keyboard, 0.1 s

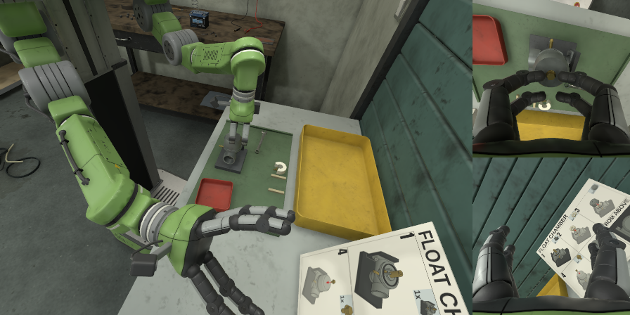R 57 298 86, 89 -11 -44, -18 80 -57, 126, tips 18 -74 147, 18 74 147, -18 74 147, -18 -74 147. L 41 474 537, 0 100 1, 10 0 99, 16, tips 18 16 130, 18 -16 130, -18 -15 130, -18 15 130. Base. Camera 591, 5 72 69, 100 -7 0

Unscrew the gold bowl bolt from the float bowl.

L> a1 s4 e12
